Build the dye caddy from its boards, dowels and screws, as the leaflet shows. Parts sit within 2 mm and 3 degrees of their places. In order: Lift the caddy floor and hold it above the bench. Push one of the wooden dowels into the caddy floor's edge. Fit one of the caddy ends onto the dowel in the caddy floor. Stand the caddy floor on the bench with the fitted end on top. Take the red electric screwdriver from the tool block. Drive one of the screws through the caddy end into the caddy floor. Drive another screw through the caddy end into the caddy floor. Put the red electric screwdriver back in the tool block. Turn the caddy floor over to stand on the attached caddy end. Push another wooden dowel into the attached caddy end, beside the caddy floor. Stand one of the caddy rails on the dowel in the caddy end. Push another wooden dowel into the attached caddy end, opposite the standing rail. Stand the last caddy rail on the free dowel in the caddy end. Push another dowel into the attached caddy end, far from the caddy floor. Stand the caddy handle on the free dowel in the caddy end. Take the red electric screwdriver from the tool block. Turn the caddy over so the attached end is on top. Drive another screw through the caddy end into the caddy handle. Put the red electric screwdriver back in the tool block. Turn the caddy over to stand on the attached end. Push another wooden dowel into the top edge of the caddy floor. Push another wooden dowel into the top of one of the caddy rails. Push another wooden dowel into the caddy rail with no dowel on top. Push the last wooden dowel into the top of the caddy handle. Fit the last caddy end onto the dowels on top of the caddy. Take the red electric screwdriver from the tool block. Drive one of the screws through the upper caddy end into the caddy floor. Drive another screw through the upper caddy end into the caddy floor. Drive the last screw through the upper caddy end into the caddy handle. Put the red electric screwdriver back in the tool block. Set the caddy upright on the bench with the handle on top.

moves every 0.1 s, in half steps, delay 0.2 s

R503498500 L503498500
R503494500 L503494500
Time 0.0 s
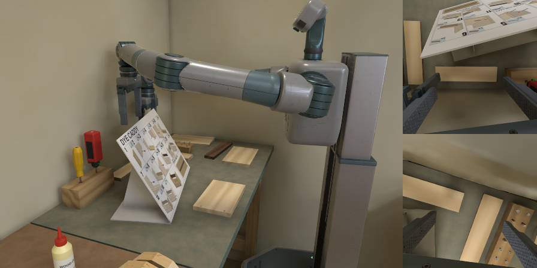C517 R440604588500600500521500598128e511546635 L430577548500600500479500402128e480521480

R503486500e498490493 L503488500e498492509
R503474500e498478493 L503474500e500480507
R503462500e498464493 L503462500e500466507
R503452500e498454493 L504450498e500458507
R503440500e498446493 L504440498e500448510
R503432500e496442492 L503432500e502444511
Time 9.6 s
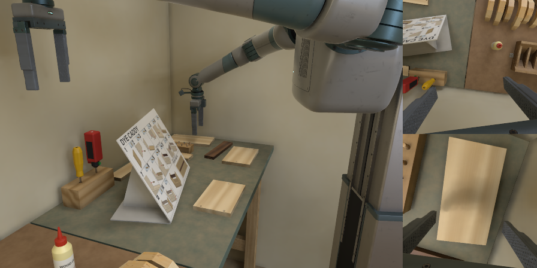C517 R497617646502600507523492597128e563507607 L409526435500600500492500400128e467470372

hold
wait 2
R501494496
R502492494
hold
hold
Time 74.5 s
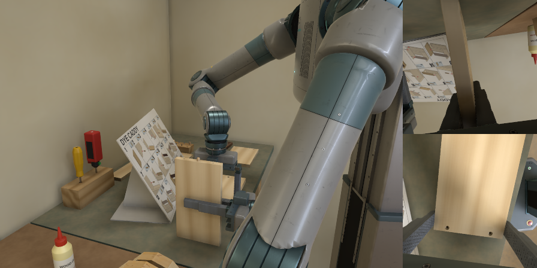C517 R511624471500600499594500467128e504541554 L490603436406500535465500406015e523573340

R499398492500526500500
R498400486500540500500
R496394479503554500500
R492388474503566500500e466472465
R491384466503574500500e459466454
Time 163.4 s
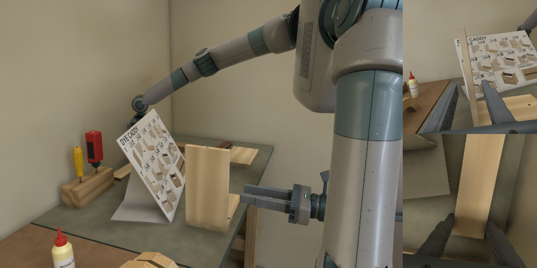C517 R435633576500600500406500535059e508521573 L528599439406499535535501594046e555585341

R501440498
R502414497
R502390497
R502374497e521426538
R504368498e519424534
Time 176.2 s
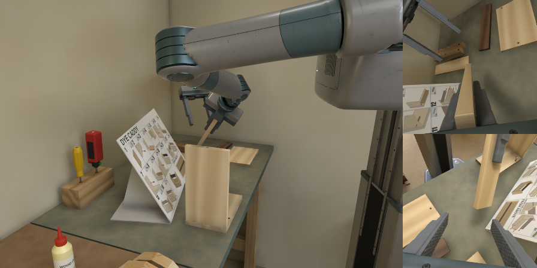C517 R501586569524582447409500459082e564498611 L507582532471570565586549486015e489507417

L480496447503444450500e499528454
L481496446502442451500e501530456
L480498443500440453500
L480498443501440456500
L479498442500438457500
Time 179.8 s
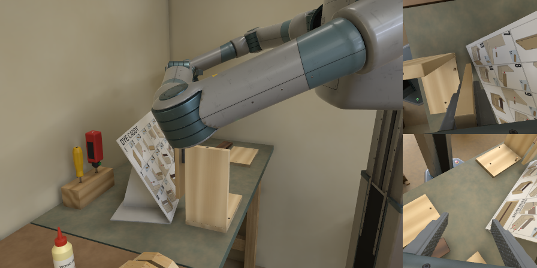C517 R501586569524582447409500459082e564498611 L485590470500600500406500535015e494532386

L546512462
L532518477
L518522489
L506524495
L502522497
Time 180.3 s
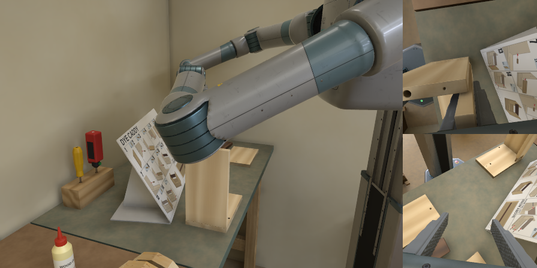C517 R501586569524582448409500459082e564498611 L493592462500600500406500535015e496536377

L501518498
L501514498
L502510497
hold
hold
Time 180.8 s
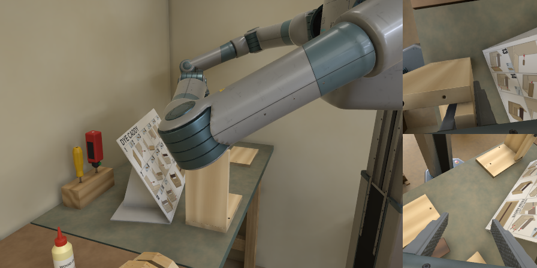C517 R501586569524582448409500459082e564498611 L494597461500600500406500535015e498538377

L502516497
L502528497
L502540497
L502548497
L502554497
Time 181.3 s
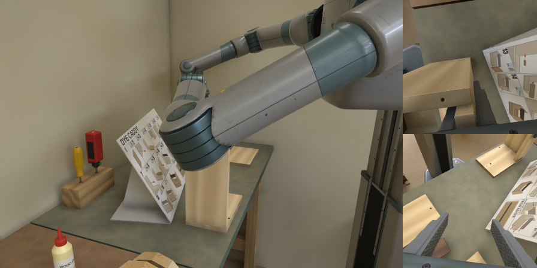C517 R501586569524582448409500459082e564498611 L494598461500600500406500535015e498538377

L502556497
L502552497
L502546497
hold
hold
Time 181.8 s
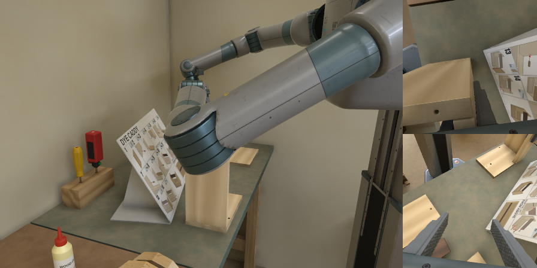C517 R502586569524582448409500459082e564499611 L494602461500600500406500535015e499540377

R493492502503502500500 L502530497
R488486509506508499500 L502520497
R474490525513518500500 L502508497
R458504543520530497460 L502502497500500500515
R433528572527542498460 L502500497
R414550595531550498460e453508480 L505496496
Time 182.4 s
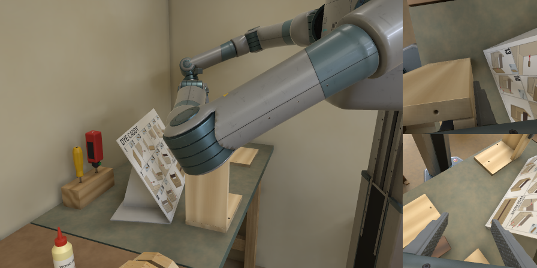C517 R499585571522583449407502463082e564498611 L494602461500600500406500535015e499540377

R399566612532556501475e434520471 L504484498
R393572617532558501500e427526460 L504466498
R394576615529558504500e418538453 L501436498
R403578610528558506500 L501410498e470440507
R421574588525552506500 L502386497e456406505
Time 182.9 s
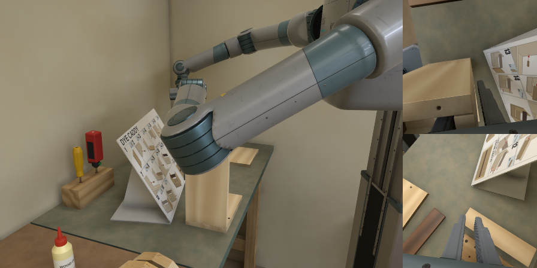C517 R480596591507592462400507500017e555500607 L494600461500600500406500535030e498540377

R444568565520544507500 L502374497e449376504
R467556538514528505500 L504374498e456378505
R484544521509516504500 L504382498e464376505
R495526506 L504408498e476408505
L502436497e486440502
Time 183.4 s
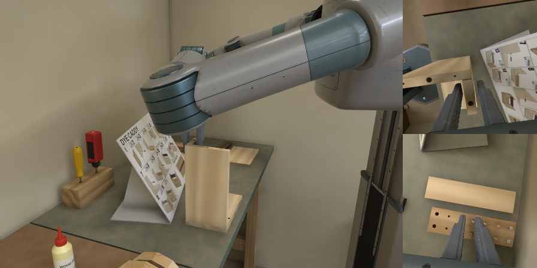C517 R464612610493597477407502536017e542509598 L494577461500600500406500535030e490520377

L502468497e495476504
Le498490503
hold
hold
hold
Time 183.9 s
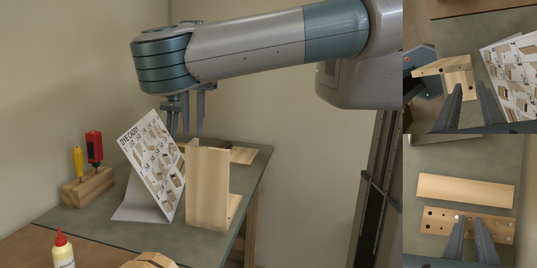C517 R463615611491597479408500539017e541511597 L494563461500600500406500535030e487507377

hold
hold
L504500495
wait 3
R504506495
R504518495
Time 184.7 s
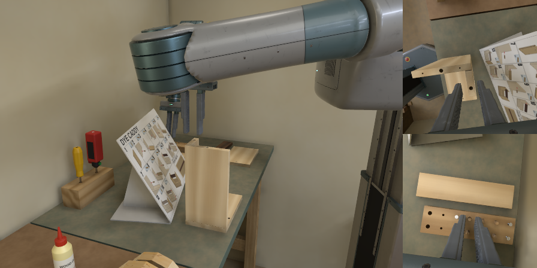C517 R463615611491597479408500539017e541511597 L494563461500600500406500535030e487506377

R504526495
R502528497
R501524496
R502522497
R502512497
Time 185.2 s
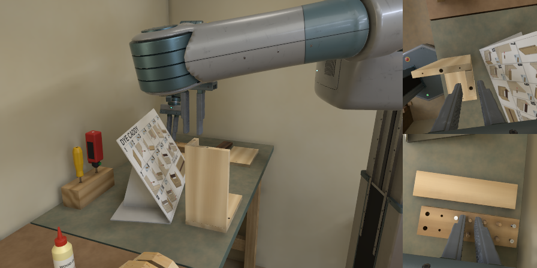C517 R463620611491597479408500539017e540514595 L494564461500600500406500535030e487507377

hold
hold
hold
R504496498500500500483
hold
hold
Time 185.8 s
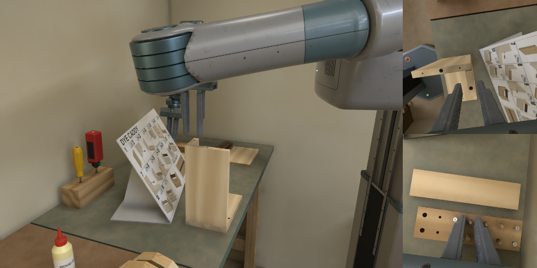C517 R463623610491597479408500539017e538517593 L494564461500600500406500535030e487506377

hold
hold
hold
hold
hold
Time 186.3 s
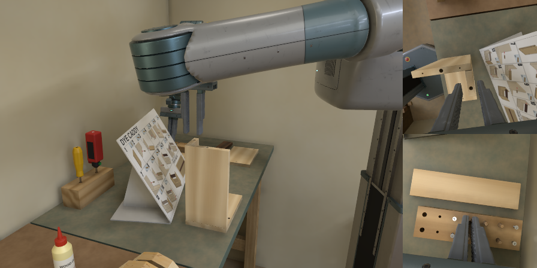C517 R463623611491597479408500539006e538517593 L494564461500600500406500535030e487507377

R502480497
R502462497
R502436497
R506418492
R512412474500504500500e537436538
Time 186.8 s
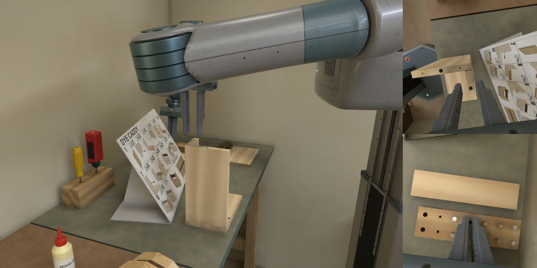C517 R463621611491597479408500539006e539516594 L494564461500600500406500535030e487507377

R521418448500508500500e542432541
R533430412500512500500
R545440386500514500500
R551450366498514499500
R555456356498514499500
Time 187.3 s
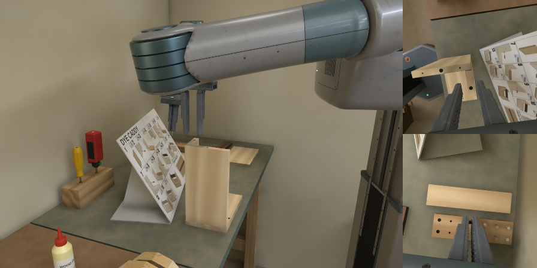C517 R466604603490598480409499542006e549501604 L494563461500600500406500535030e487506377

R557464350498512499500e519474512
R557472348498512499500e506476505
R557486348498512499500
R558496346498512499500
R558506346498512499500
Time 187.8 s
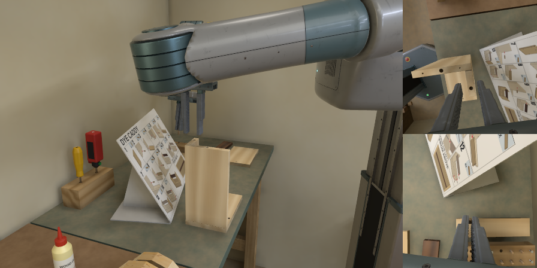C517 R477595573488598482414499552006e559493609 L494564461500600500406500535030e487507377

R558512349498512499500
R558516349498510499500
R558518349498510499500e432524461
R557516348498512499500e422530451
R557516348498512499500e414538441
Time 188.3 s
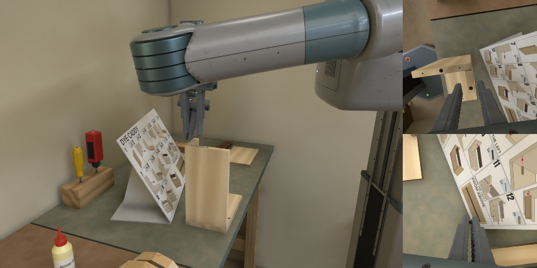C517 R489597540487598483420499559006e552495606 L494563461500600500406500535030e487507377

R558518349500512500500e410550430
R558520349499512502500e407558418
R557520350499512502500
R555520349497514500500
R557524350498514499500
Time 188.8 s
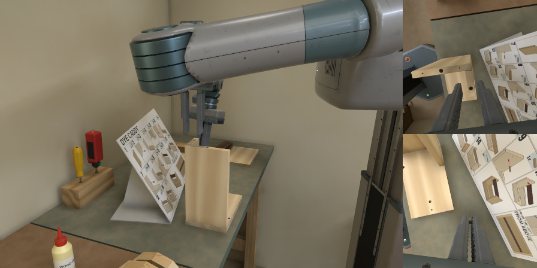C517 R501601507485598484425499566006e534504593 L494564461500600500406500535030e487507377

R556528352498516499500
R551530366500514500500e438582369
R543532385499514502500e456574382
R531532418499510502500
R522530451499508502500
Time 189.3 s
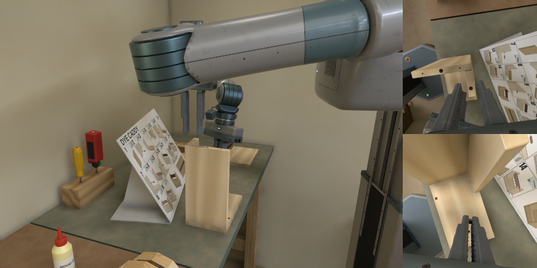C517 R513607475484598485433500574006e516522567 L494564461500600500406500535030e487507377

R511518478
R506508492
hold
hold
hold
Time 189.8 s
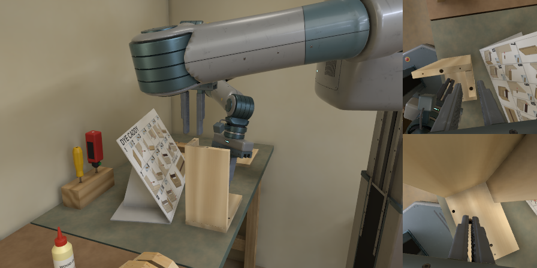C517 R517613464482597486437500577006e513531554 L494564461500600500406500535030e487507377

hold
hold
R500500503
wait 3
R507506488
R514512475501500498500
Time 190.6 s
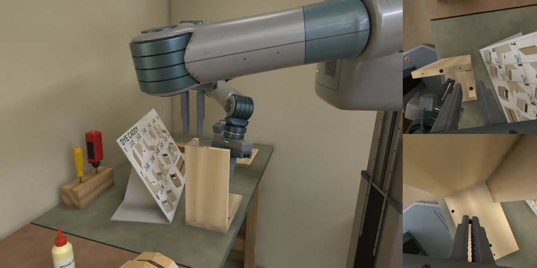C517 R517613464482597486437500577006e513531555 L494564461500600500406500535030e487507377

R523520460
R527524450500500497500
R526530455
R518530466
R512530481e504518481
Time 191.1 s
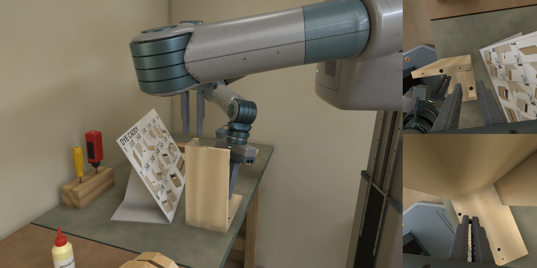C517 R519616458483598486437500577006e512536549 L494564461500600500406500535030e487507377

R505530494
R504528498
R503524500
R503518500
R503514500 L503498500
